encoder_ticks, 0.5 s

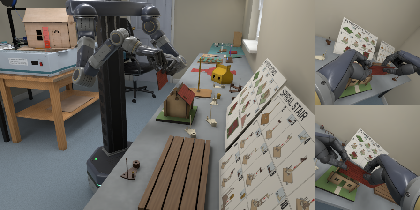R joints 26 43 -39 99 44 -70 -9, 575 -61 211, 31 25 -92, 71 58 40, 0, tips 15 39 124, 25 52 125, 7 53 125, -10 41 58, -21 38 54. L joints 44 37 -97 112 -33 -59 141, 528 3 193, 64 -71 -30, -76 -63 -14, 0, tips 15 -39 124, 24 -50 125, 6 -51 125, -10 -42 57, -21 -38 54. Torso joints 561. Base. Camera 1427 -674 438, -77 54 -35, 57 82 0
2341,2538,1600,3180,2546,1255,1949,0,15,39,124,25,52,125,7,53,125,-10,41,58,-21,38,54,2548,2465,939,3325,1670,1381,3651,0,15,-39,124,24,-50,125,6,-51,125,-10,-42,57,-21,-38,54,561,0,0,2048

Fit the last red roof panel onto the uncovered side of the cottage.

2341,2538,1600,3180,2546,1255,1950,17,15,29,124,24,63,125,7,63,125,-10,40,61,-20,38,56,2548,2465,938,3325,1670,1382,3650,0,19,-71,107,19,-35,116,5,-35,115,-10,-42,57,-19,-38,54,561,0,0,2048
